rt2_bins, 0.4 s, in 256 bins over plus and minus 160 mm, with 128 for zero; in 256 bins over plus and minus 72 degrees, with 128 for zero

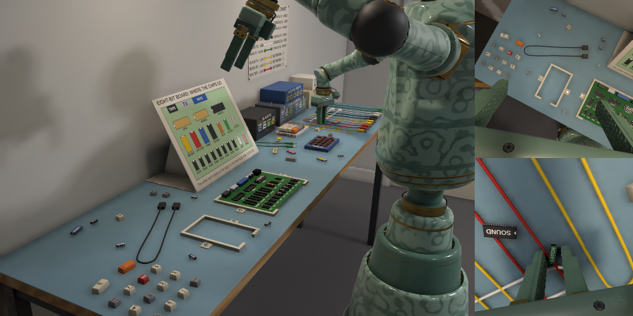R 358 -702 16, 0 0 -100, 54 84 0, 20. L 490 355 419, 42 11 -90, 2 -99 -11, 110. Base. Camera 233 1349 574, 23 -91 -34, -97 -24 0

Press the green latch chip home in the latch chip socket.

0 128 128 128 128 128 128 254 128 128 128 128 128 128 0 128 128 128
